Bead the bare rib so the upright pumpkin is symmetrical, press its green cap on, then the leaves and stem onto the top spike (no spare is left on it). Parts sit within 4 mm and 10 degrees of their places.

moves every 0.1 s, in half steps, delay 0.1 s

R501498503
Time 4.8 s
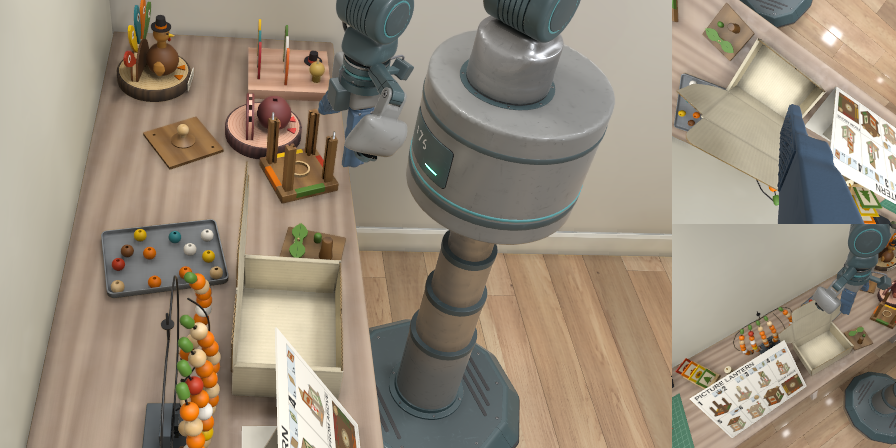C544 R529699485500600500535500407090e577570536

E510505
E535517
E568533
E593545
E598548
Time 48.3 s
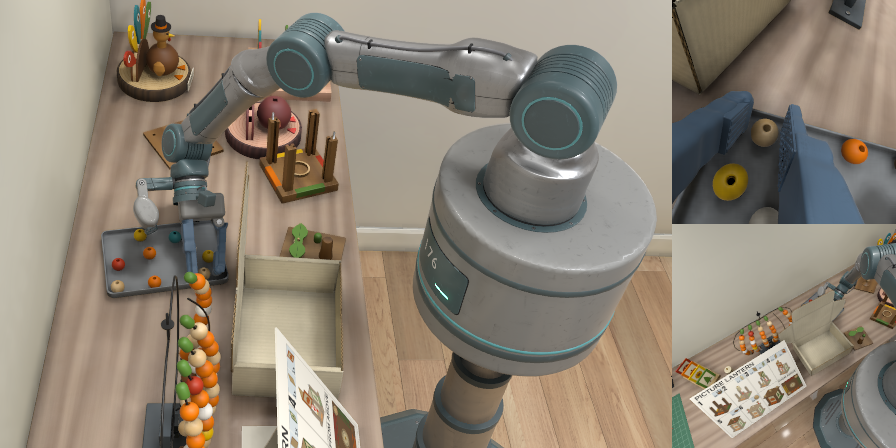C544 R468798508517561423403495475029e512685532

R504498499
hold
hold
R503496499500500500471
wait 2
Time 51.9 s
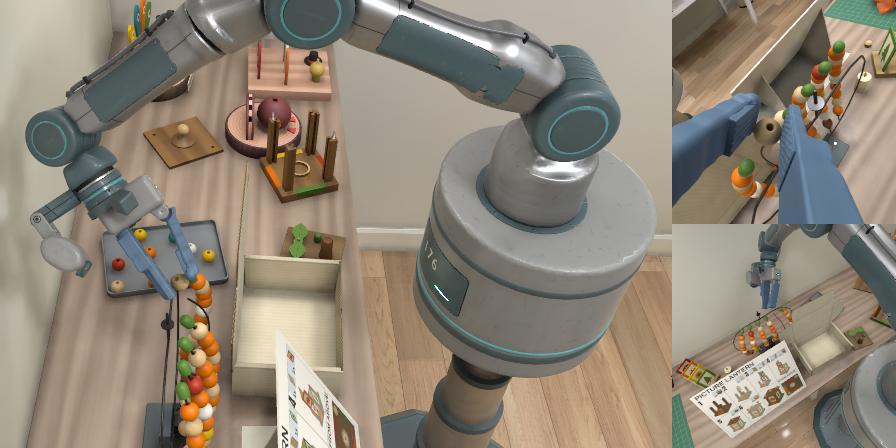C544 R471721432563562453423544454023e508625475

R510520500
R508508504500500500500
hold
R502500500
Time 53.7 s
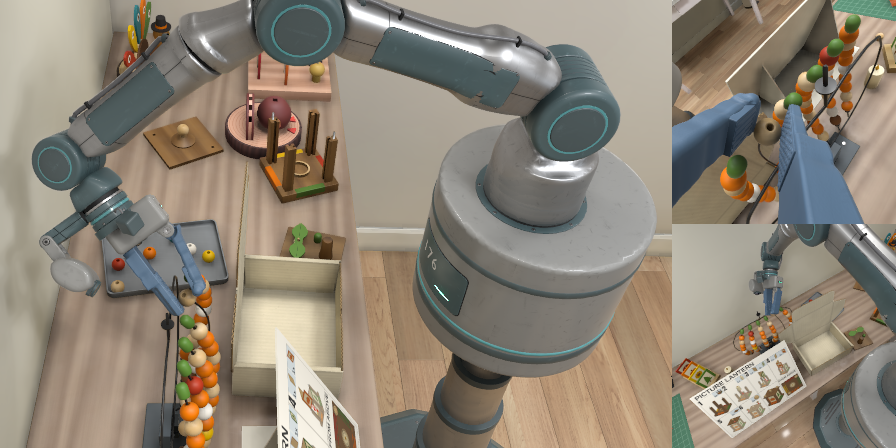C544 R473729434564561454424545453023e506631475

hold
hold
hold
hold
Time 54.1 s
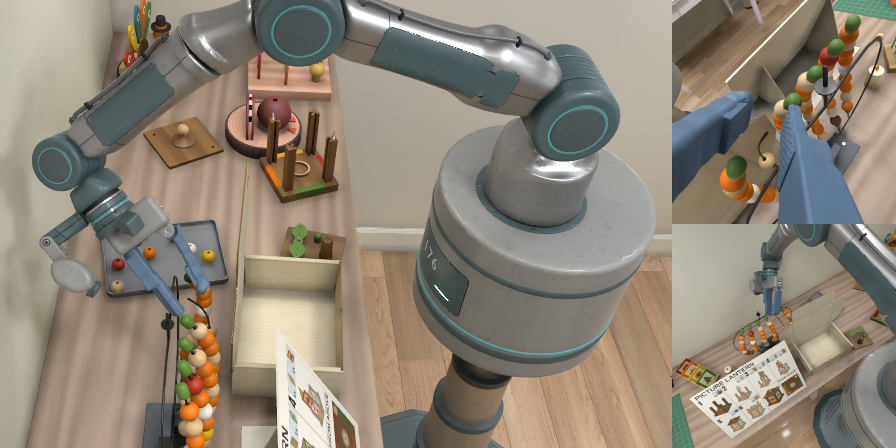C544 R473729434564561454424545453029e506631475

hold
R498474490
R492452486500502502500
R484438504498510512500
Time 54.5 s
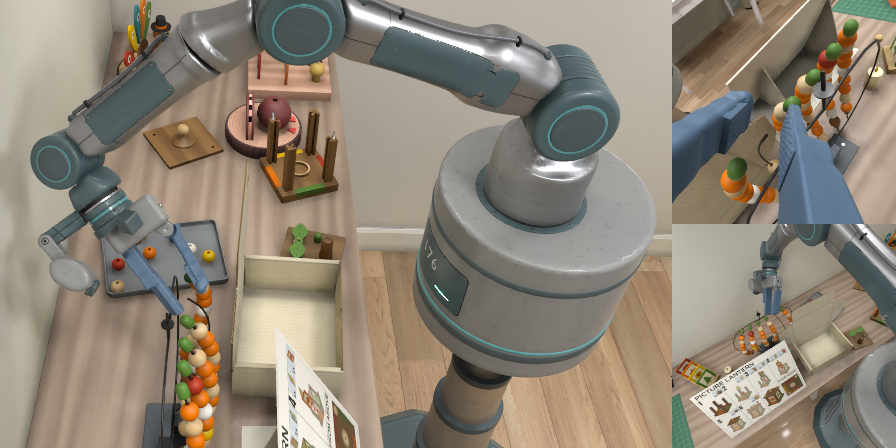C544 R473727433564561453424545453029e506630474

R477446538496518520500
R464464573493526524500
R455490595493526524500
R453520603495526522500
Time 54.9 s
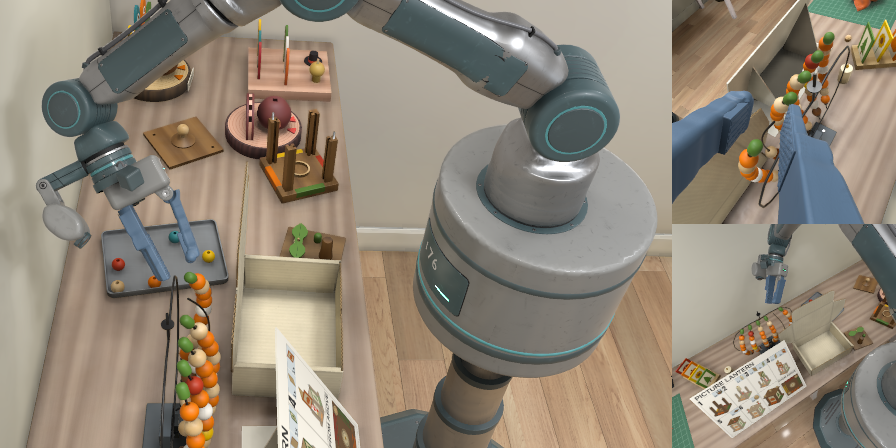C544 R467718441549567444413533463029e510619481

R456538601496524520500
R464552595496524516500
R467558592496524516500
R470564590498524514500
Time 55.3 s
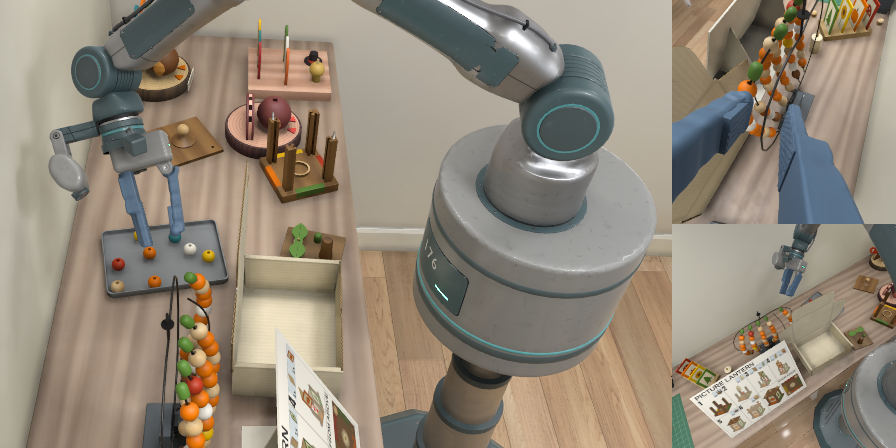C544 R458726461531569434405520477029e511619495

R469566588498524514500
R470568587500524512500
R470570587501524512500
R469570586501524512500
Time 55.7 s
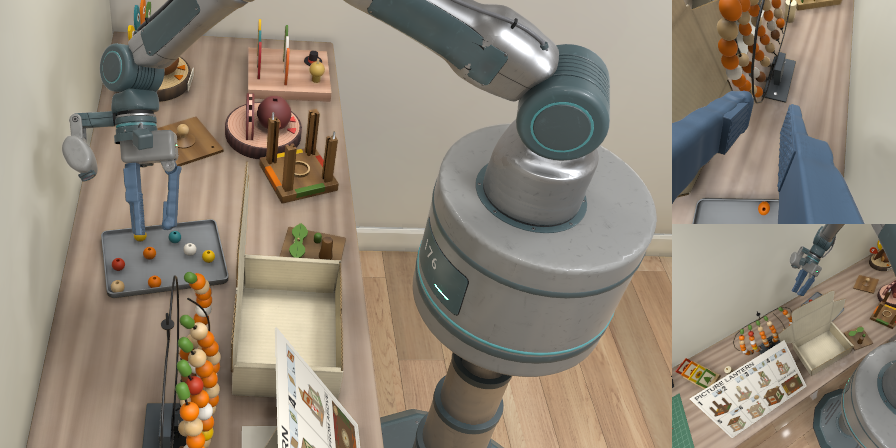C544 R451740479513570430401512493029e509627508

R469572587501526512500
R469570586501526512500
R468570587502526514500
R468570586502526514500
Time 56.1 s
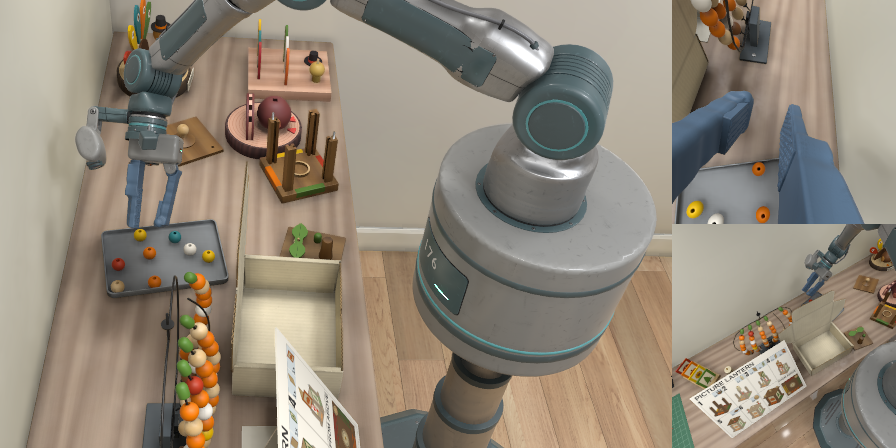C544 R444755497496570429401504510029e509639520

R472570588502528514500
R473570588502530514500
R476572591503530516500
R477572587504528516500
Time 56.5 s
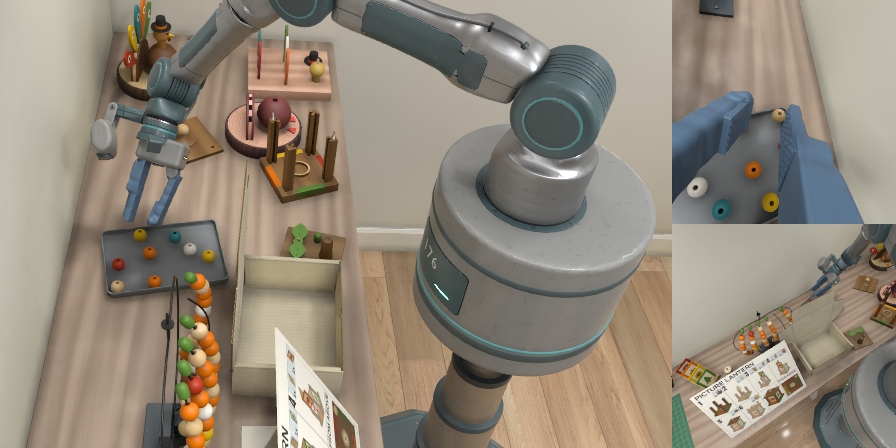C544 R437769515476569432404495528029e510652531

R479572581505526513500
R484566566505522511500
R489560549505518509500
R495546526
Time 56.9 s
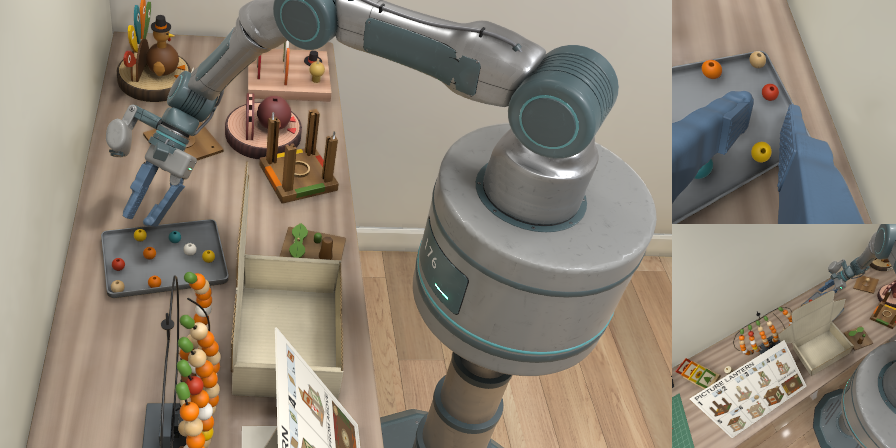C544 R433784530460568438411486543029e514667539

R498534509
R502516499
hold
hold
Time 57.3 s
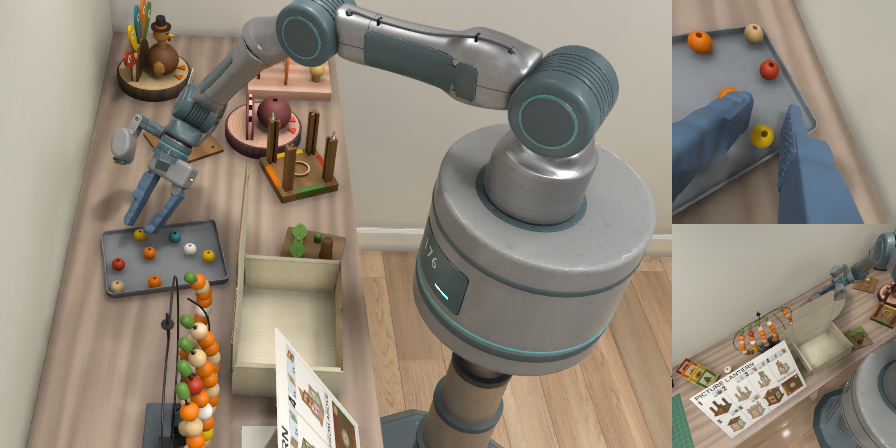C544 R433791533457568440412485545029e515676540

hold
R501496498
R499506498
R497524497
R499536496
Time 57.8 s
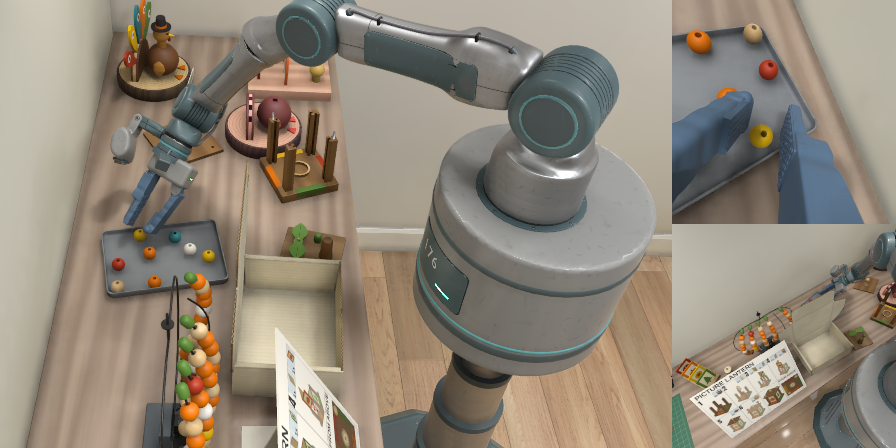C544 R432791533457568440412485545029e515676540

R501532496
R501518498
hold
R504498499
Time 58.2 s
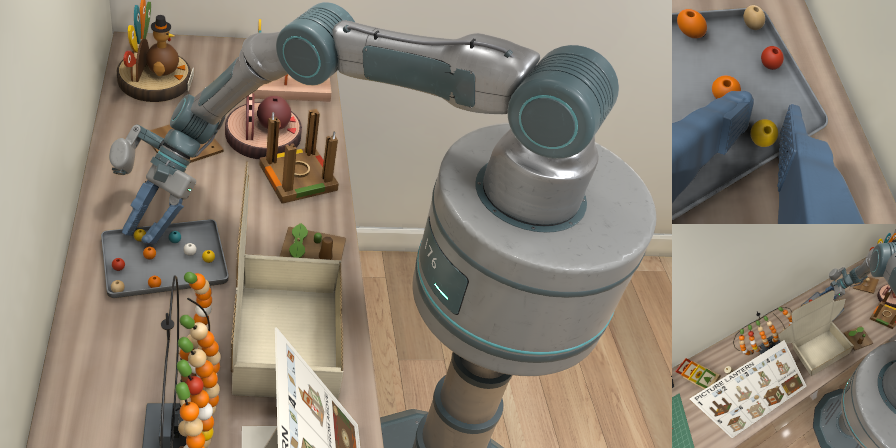C544 R432797532457568440412485545029e516684539

hold
hold
R502496499501500502471
hold
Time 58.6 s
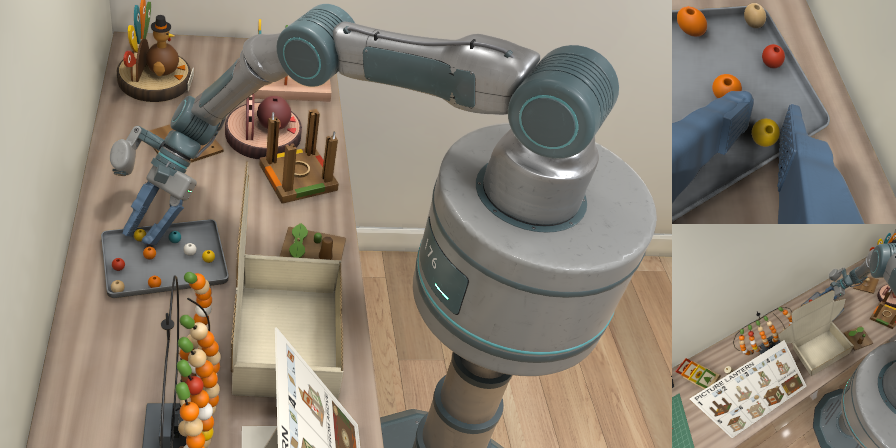C544 R432798533457568440412485545029e516684539

hold
hold
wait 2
R504470499
R505442494
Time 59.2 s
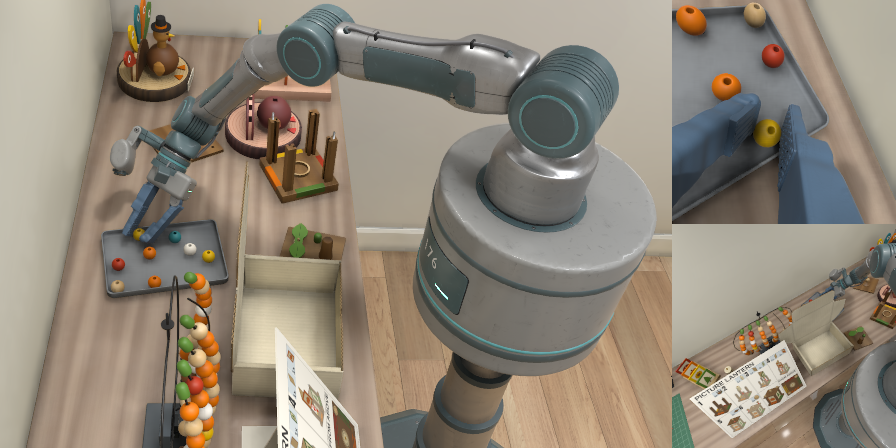C544 R432798533457568440412484545023e516684539

R508414483499494496500
R514408464498488492500
R518404447497482490500
R525404434497478488500
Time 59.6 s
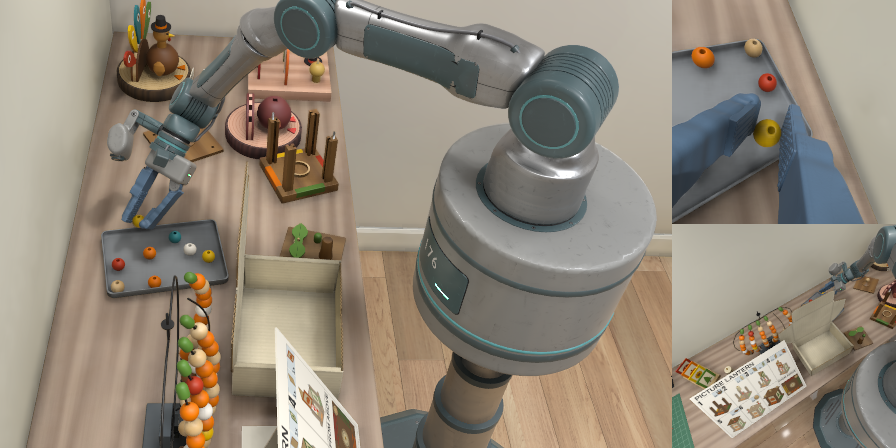C544 R433784530460568439411486543023e514669539

R528408423497474488500
R530412419499474488500
R531416416499474486500
R532418415499474486500
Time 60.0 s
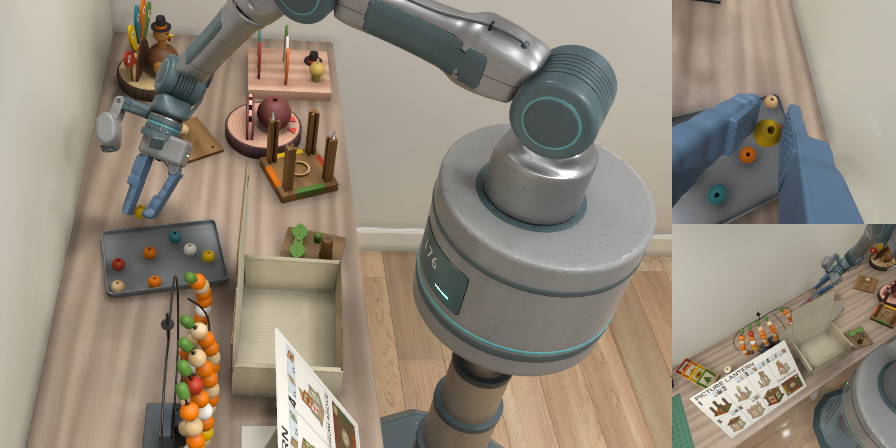C544 R437767516474570433405493529023e511650532

R535422415497474486500
R536424412498476488500
R535424413500476488500
R536426411500476488500
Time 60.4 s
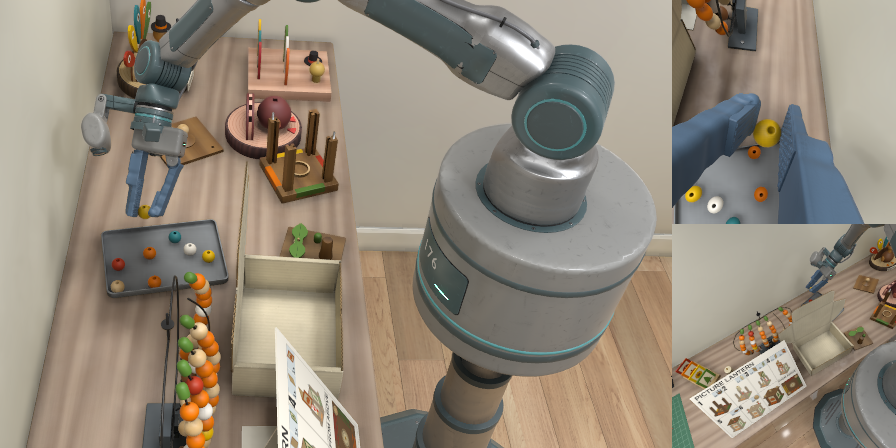C544 R444752499492571430401502513023e510636522

R538428410500474486500
R539430408500476486500
R536430409503476488500
R537432408503476488500
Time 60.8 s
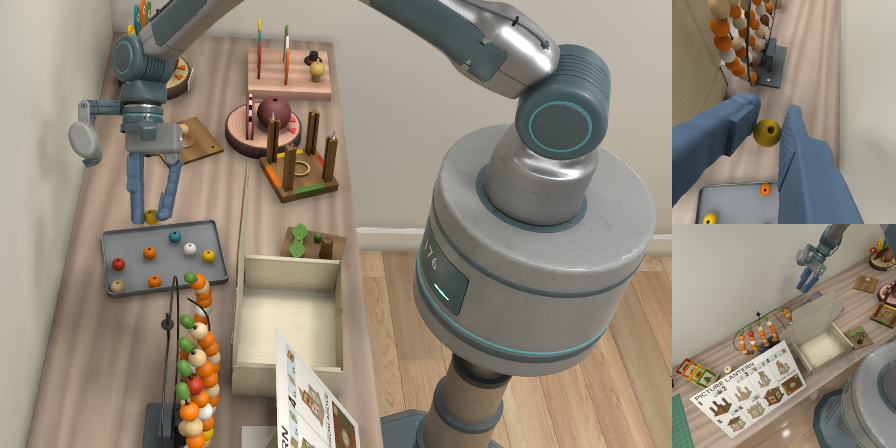C544 R451738482509572431401510497023e511625511

R539434409503476488500
R539438408503476486500
R536442404503476486500
R535448401504476486500
